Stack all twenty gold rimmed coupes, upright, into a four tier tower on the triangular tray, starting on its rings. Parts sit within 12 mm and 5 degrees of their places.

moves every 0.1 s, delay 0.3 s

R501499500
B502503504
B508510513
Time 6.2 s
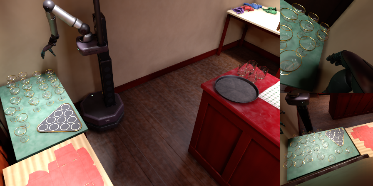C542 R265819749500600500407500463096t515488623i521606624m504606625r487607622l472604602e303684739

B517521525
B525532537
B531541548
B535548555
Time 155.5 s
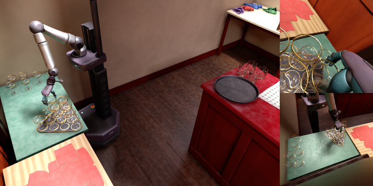C542 R318820584501600500451501413081t516499625i523595626m506595626r490543556l478542551e308689641

Rt499510501
R500500501
hold
Rt500505500i500497500m500498500
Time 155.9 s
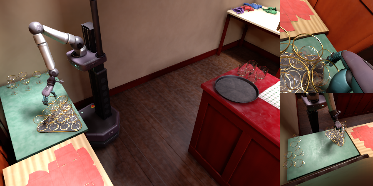C542 R318821584501600499451500413081t516499625i523595626m506594626r490543556l478542551e307690641

Rt501500500i500501500m500499500
R500499501t501498500i500502500m500502500
Rt501496500i500503500m500505500
Rt500492499i500506500m500512500r500499502l500499501
Rt500492499i500506500m500510500r500498506l501497503
Rt499495499i500506499r500499505l500499504
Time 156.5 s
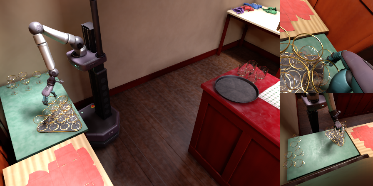C542 R318821584501600500451500413084t516497624i524596626m506596626r490543556l478542551e307690641

Rl500499503
R500498501r500500502l500499505
R499494501500501500500r500500502
R497487503500502500500i500501500r500500502l501500504
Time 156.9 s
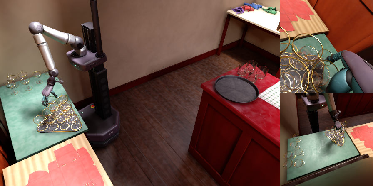C542 R318821584501600500451500413096t515488623i524604625m506606626r490541561l478540554e307690641

R493476508500505500500r500500502
R487467516500509500500r500500502
R481467533500513500500r500500502
R477475551500515500500e509472541
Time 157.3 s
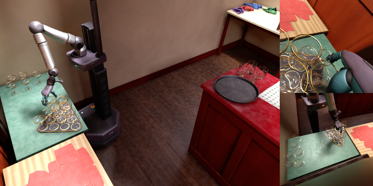C542 R317819584501600500449500414096t515488623i524606624m506606626r490541563l479539559e309686643

R475489564500516500500r500499501e496484544
R476500570500516500500e487495544
R477509571501516500500e481503541
R478513571501516500500e477509540
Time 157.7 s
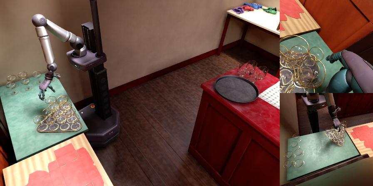C542 R311809595501600499438500422096t515488623i524605625m506607626r490541566l479540560e313676655

R479516570501516500500
R479517570500516500500
R479517570500516500500
R479517570500516500500
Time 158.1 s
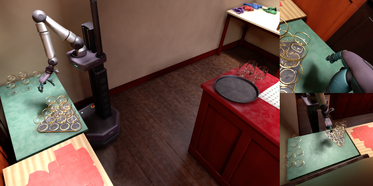C542 R303812618501600500425501434096t515488623i524605625m506607626r490540566l479540560e306678668

R479517570500516500500
R478517570500516500500e490517554
R478517570501516500500e495515555
R477516570501516501500
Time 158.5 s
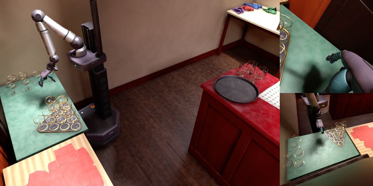C542 R296818641501600499414501449096t515488623i524605625m506607626r490540566l479540560e300684684

R477515570501517501500
R477514570500517500500
R476514569500517500500
R476514569500516500500
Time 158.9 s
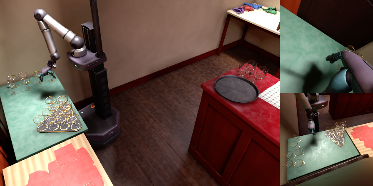C542 R288823663501600500406501466096t515488623i524605625m506607626r490540566l479540560e299688702

R476514569501516500500e514511540
R476515569501516500500e514512538
R476517569501516501500e511515535
R477519567500516501500e508518531
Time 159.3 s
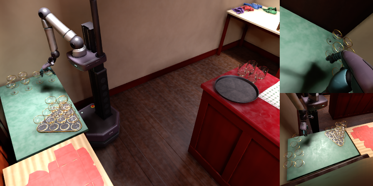C542 R279828686501600499401501484096t515488623i524605625m506607626r490540566l479540560e303691716

R479523560500516501500e502522526
R482526552500515500500e498525521
R487525538501513500500e494525515
R491521525501509500500e493521509
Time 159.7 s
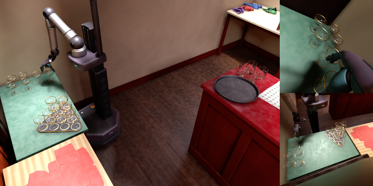C542 R271834708500600499400500502096t515488623i524605625m506607626r490540566l479540560e306697727

R496513513
hold
hold
hold
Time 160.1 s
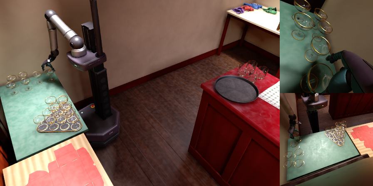C542 R266842721501600500401501516096t515488623i524605625m506607626r490540566l479540560e304704731

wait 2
R501499499500501500500
R501499498
hold
R501500498
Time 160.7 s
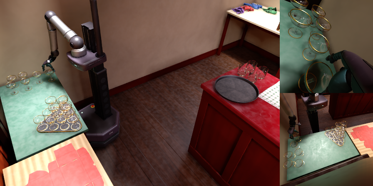C542 R266843722501600500401501517096t515488623i524605625m506607626r490540566l479540560e304705731

hold
hold
R500511499500499501500t500511501i500488500m500488499
R500521498
R500521499t500506501i500491500m500489500
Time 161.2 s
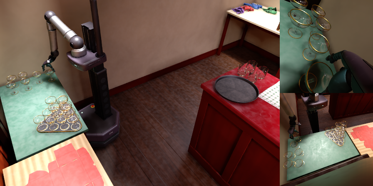C542 R266843721501600500402501518096t515488623i524605625m506607626r490540566l479540560e303705731

R501514499t500504500i500502500
R501506499t500505501i500496501m500499501
R501503499t500510501i500494501m500497500r500501498l500500498
Rt500513502i500492501m500494500r500500497
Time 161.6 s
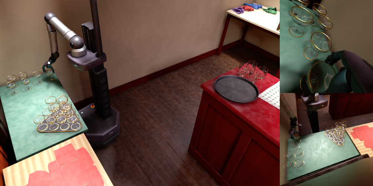C542 R266848721500600500401500517083t515496624i524595625m506595625r490540566l479540560e301711732

Rt501513501r500500497l501500497
Rr500500497
Rr500500497l501500498
Rr500500497l500500498
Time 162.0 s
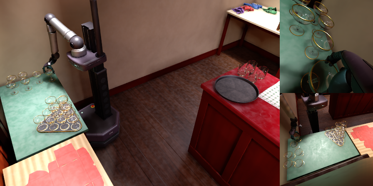C542 R266849721500600500401500517081t515498625i524594625m506594625r490540564l479540558e301711732

hold
R501498498r500500497l500500498
R502492496
R504482491500499500500r500501498l500501498
R507469484
R511460474500498500500
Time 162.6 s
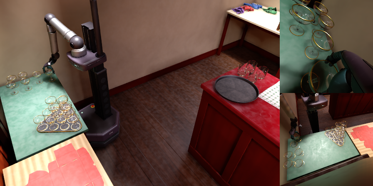C542 R266849721500600500401500517081t515499625i524594625m506595625r490540559l479540554e301711732

R516458465500497500500r499501499l500501498
R520460456500496500500
R523465449500496500500e503468467
R525470444500496500500r500501499e499474464
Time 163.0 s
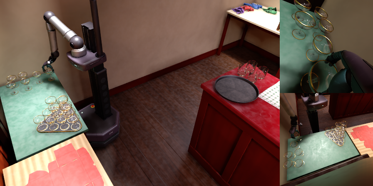C542 R268840715500600500401500515081t515499625i524594625m506595625r490541557l479541552e303700726

R527475440500496500500e495479461
R528478438500496500500e492483457
R530480436500496500500e491487453
R531482435500496500500e490490450
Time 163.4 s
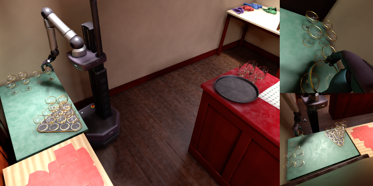C542 R275828699500600500401500511081t515499625i524594625m506595625r490542556l478542551e303690714

R532483435500496500500e491493447
R534485435500496499500e492495445
R535486436500496499500e494497443
R537487437500496500500e496499441
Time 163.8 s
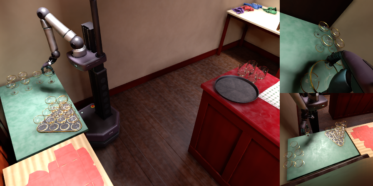C542 R285822678499600500400499507081t515499625i524594625m506595625r490542556l478542551e300686698

R538488437500496500500e500500439
R538489438500496500500e503501439
R539490438500496499500e507502440
R539491440500496499500e510504443
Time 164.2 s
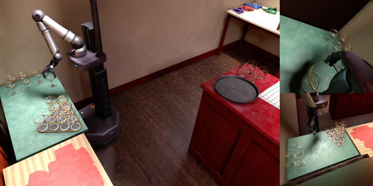C542 R295818659500600500400500503081t515499625i524594626m506595625r490542556l478542551e298686684

R539493441500496500500e510507445
R538495443500497500500e511510448
R537497446500497500500e511512451
R535499449500496499500e511513456
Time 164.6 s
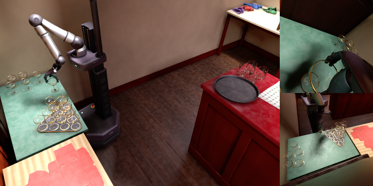C542 R309815636500600500400500498081t515499625i524594626m506595625r490542556l478542551e300687660

R532500454500496499500e512513461
R528502461500496499500e510513467
R522502468
R515502478
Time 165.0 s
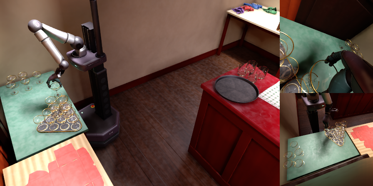C542 R321814618500600501400500494081t515499625i524594626m506595625r490542556l478542551e304691644

R508500488499499500500
hold
hold
hold
